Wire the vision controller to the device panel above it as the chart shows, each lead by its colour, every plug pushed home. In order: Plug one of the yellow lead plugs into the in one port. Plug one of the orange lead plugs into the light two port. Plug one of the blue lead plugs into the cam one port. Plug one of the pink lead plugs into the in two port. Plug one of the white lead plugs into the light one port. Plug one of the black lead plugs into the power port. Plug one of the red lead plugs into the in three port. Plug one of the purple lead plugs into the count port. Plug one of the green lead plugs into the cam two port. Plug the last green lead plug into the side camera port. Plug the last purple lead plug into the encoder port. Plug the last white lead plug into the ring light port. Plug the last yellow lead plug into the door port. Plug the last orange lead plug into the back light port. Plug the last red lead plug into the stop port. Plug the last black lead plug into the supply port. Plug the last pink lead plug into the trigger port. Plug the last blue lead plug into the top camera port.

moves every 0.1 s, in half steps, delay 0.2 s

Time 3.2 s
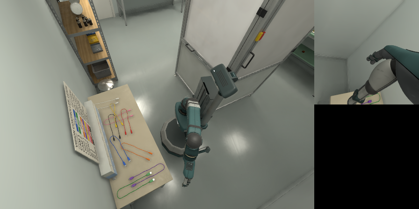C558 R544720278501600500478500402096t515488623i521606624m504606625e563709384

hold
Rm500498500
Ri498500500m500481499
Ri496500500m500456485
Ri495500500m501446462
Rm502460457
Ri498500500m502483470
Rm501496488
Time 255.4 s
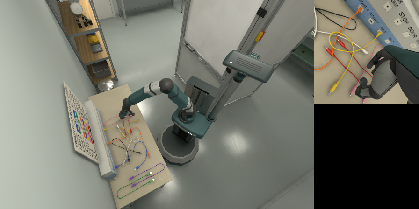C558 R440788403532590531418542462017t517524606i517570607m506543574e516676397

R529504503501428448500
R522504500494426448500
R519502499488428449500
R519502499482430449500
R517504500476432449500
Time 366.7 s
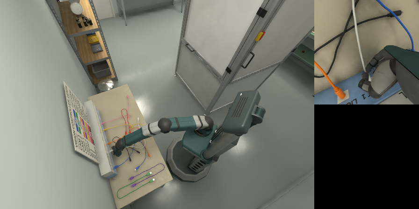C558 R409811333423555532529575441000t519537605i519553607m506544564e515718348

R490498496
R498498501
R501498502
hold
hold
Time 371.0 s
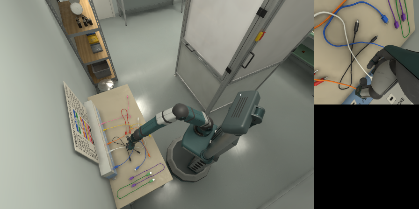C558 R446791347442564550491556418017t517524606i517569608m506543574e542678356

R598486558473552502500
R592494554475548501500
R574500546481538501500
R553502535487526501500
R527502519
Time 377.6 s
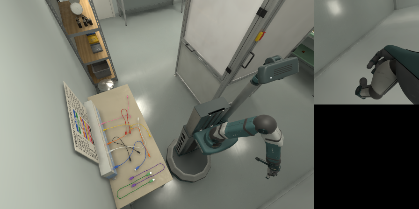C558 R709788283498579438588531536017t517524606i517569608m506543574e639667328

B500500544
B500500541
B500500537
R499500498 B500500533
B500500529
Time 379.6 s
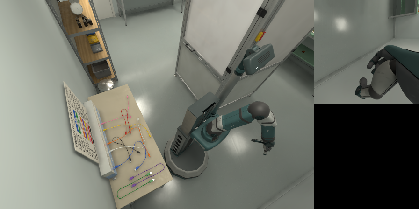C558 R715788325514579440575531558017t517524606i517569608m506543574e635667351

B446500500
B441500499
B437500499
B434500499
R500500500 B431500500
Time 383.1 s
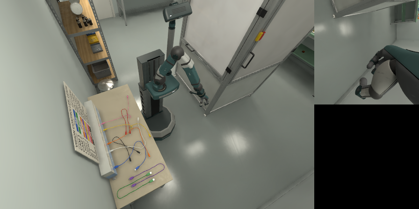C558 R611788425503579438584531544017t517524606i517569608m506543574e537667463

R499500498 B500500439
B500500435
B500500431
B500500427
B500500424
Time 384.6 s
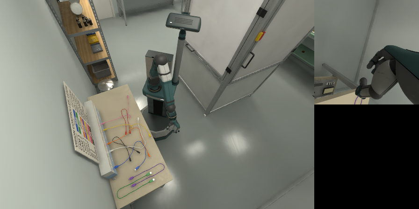C558 R525788363456579457588531465017t517524606i517569608m506543574e505667445

B500500416
B500500419
B500500422
B500500424
B500500428
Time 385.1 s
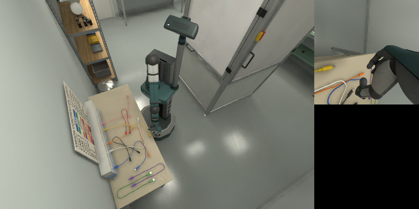C558 R486788362445579473574531440017t517524606i517569608m506543574e492667445

B500500432
B500500436
R500500500 B500500440
B500500445
B500500450
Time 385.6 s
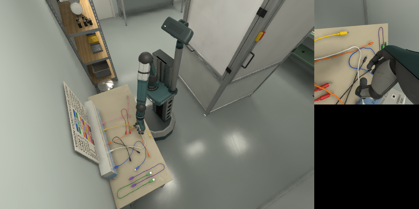C558 R455788370440579487556531423017t517524606i517569608m506543574e481667449

B500500455
R500498500 B500500461
B500500467
R502500499 B500500472
B500500478
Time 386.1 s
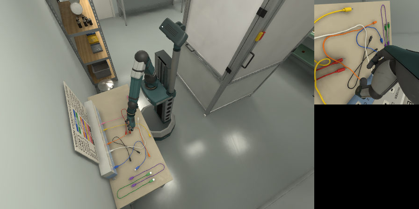C558 R436788379438579497543531415017t517524606i517569608m506543574e475667453

B500500484
B500500491
hold
hold
R501500497499502498500
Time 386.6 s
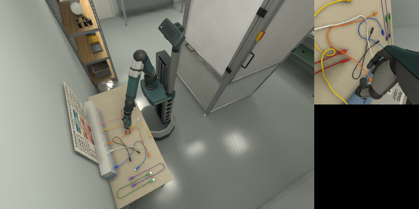C558 R431788382438579500539531413017t517524606i517569608m506543574e474667454

R507500486494510491500
R516502470488522486500
R525504454480534476500
R531508442473546465500
R534514439468554459500
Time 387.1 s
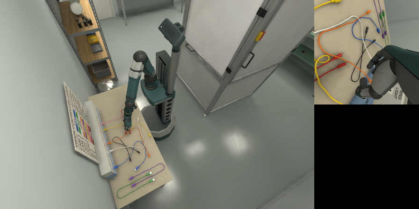C558 R434789376448585502528519406017t517524606i517569608m506543574e473668451

R532520440467556455500
R530524445466558453500
R528526450467558451500
R528526452467556449500
R528528452467554449500
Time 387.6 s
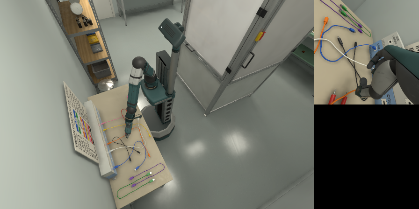C558 R443795361487599493477490403017t517524606i517569608m506543574e472673441

R528536450466554447500
R529542448465550445500
R532550446468546446500
R532556446471540449500
R529552454477530458500
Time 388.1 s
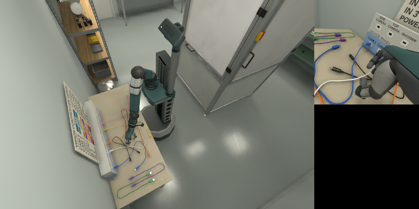C558 R452805346524589461429489430017t517524606i517569608m506543574e470684426

R523540465483522468500
R512522482491512482500
R502506495
hold
hold
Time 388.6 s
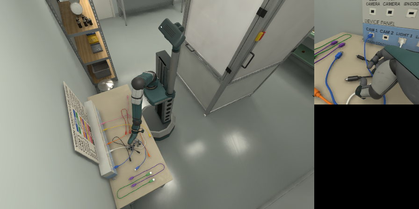C558 R458813337536576446417500444017t517524606i517569608m506543574e470694417

R508508488499496503500t500502500i500499500
R516514474497494503500t500504499i501496499m500500499
R520520468495492504500t500503500i500497500m499500500
R520524470496492506500t500504499i501496498m500500499
R513526480t500501500i500500501m500500501
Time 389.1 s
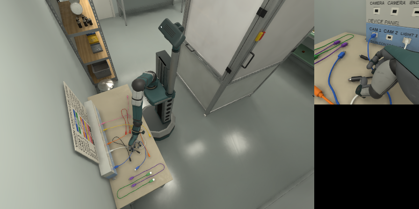C558 R461815333537575446419497441013t517527606i517566607m506543574e471698414

R505526491498498501500t500502499i500497499m500500499
R502522499t500499501i500501501m500500501
R500516500i500501500
R500510500
Rt500499500
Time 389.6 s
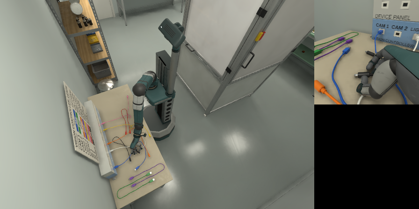C558 R462822330537575445421495439011t517528606i518566608m506543574e471704410

hold
hold
hold
Ri500499500
Rt500504500i500495500
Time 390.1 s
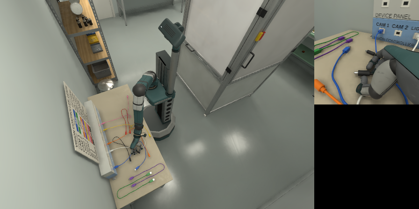C558 R463822330537575446421495439012t518528606i518566608m506543574e471704410

hold
Rt500504500i501495500
Ri501495500
Rt499503500i500495500
Rt499498500i500495500
Rt499501499i500498499m500500499
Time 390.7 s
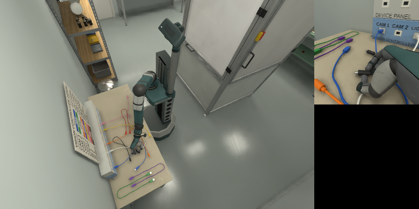C558 R463822330537575446421495439006t518531607i518560608m506543574e471704410

Rt500505498i501496498m500500497
R499502503t500506498i501495497m500500497
R499502503t500506498m500500497
Ri501496498m500500497
Rt499505498m500500497
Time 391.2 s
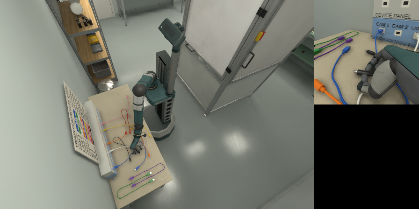C558 R462822330537575445421495439002t519532606i519556607m506543571e471704410

Rt499505498m500500497
Ri500495498m500500497
hold
R500498496t499505497m500500497
R503492490500498500500
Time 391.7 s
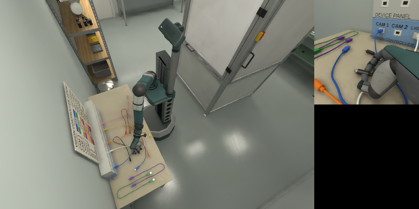C558 R462822331537575445421495439002t519533607i519556607m506543567e471704410

R506492483
R507496475500498500500m500501499
R510498472500496500500
R510500472
R508502477
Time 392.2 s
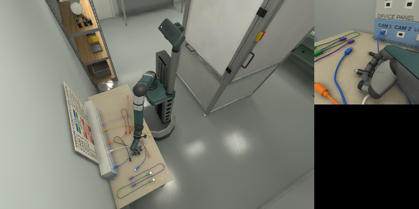C558 R464821326538575446422495438002t518534606i519556607m506544564e472705409

R504508488
R500506494
R499502498
hold
hold
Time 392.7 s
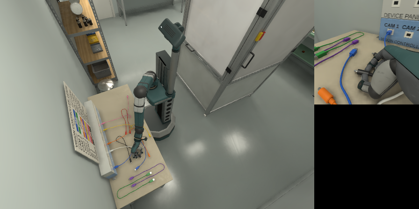C558 R465822322539575447422495437002t518534606i519556607m506544563e473707408

Rt500504499i501496499m500501499
Rt500501500i500499500m500501500
R500502500t500499500i500501500m500499500
Rt500497499i500503499m500499501
Rt499494499i499506499
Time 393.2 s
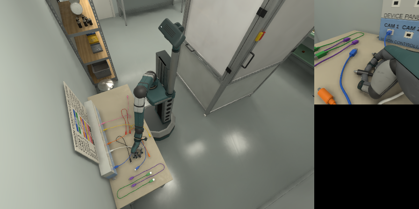C558 R465822322539575447422495437003t519533607i518557608m506545563e473707408

Rt499493501i499508500m500499505
Rt498494501m500500506
Ri500502501m500500506
Rm500500506
Rt498498501
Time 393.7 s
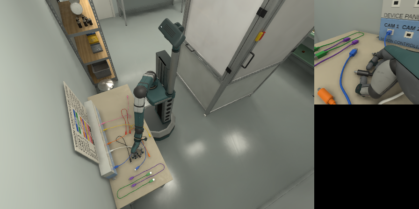C558 R465822322539575447422495437013t518526606i518566608m506543569e473707408

hold
Rt498499501m500501502
R500504500
hold
Rt498500501
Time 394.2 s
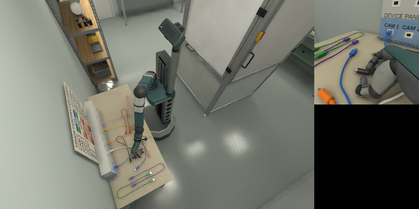C558 R465822322539575447422495437013t518526606i518565608m506544574e473707408

hold
hold
Rm499500500
hold
Rt499505500i500495500
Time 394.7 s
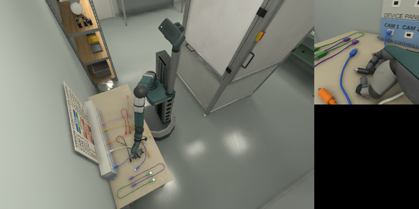C558 R465822322539575447422495437013t518527607i518565608m506544575e473707408

hold
Rt500505500i501494500m501500500
Ri500499499
Rt499502500i500501499
Rt499502500
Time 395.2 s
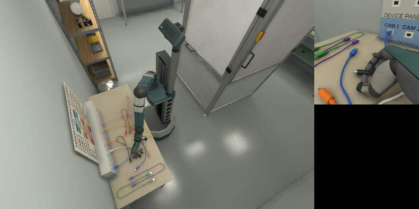C558 R465822322539575447422495437005t519532606i518560608m506544574e473707408

Rt499503500
Rt499504500
hold
Rt499499500i500499500
Rt499500499i500497499m500500499
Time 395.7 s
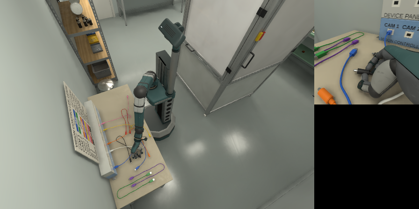C558 R465822322539575447422495437003t519535606i518562608m507544574e473707408

Rt500502498i501495498m500500497
Rt500503498i501495498m500500497
Rm500500497
Rt499502499i500497499m500500497
Rt499501500i500499500m500500497
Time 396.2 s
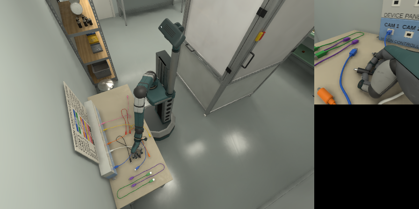C558 R465822322539575447422495437002t519535605i518559607m507544571e473707408

Rm500500497
R502498499t499502499i500498499
R503490497500498500500t500505498i501495498m500500498
R504478494t500503499i501496499m500500497
R507464491498498501500t500504499
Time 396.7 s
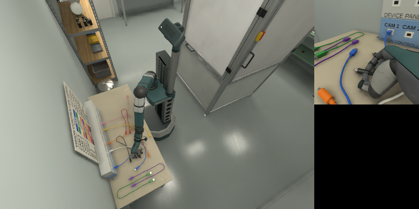C558 R465822322539575447423495437001t518535605i518559607m507544567e473706408

R513456484m500501498
R521456477497496499500m500501498
R529458471495496498500t500504498i500496498
R536460466493496499500
R542462464493494499500
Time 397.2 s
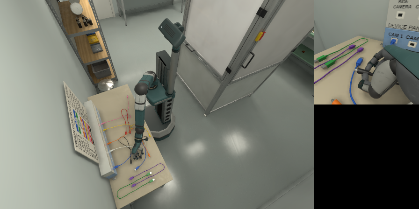C558 R470811317540574446424494435001t518536606i518559608m507545563e476701411

R543464463492494497500
R543464463492494497500
R543464463492494497500
R543464463494494496500
R543462463494494496500
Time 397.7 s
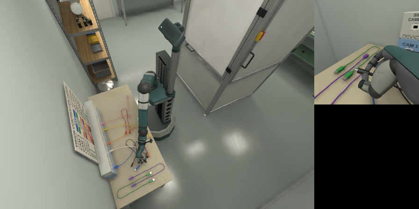C558 R481801307545569444428491432001t518536606i518559607m507545563e481699411

R543462463492496497500
R543464463491496495500
R543464463491496495500
R543464463492494497500
R542464464492494497500
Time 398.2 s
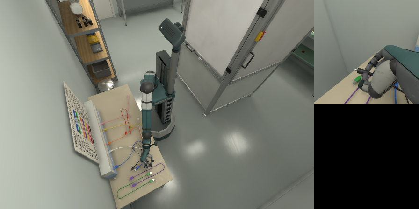C558 R493791297550563441430490429001t518536606i518559607m507545563e486700410

R541466467494496496500
R537468468494496496500
R529476476495496498500
R519482484497498497500
R510490492
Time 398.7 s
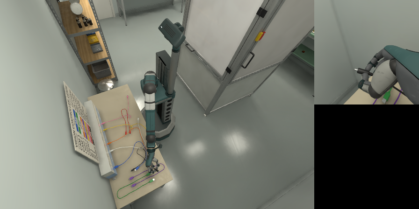C558 R503782288554559440433488427001t518536606i518559607m507545563e490702409

hold
hold
hold
hold
hold
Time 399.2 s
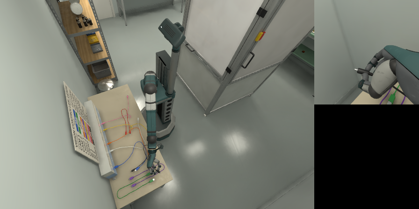C558 R505781287555558440433488427001t518536606i518559607m507545563e490702409

hold
hold
hold
hold
R500490500
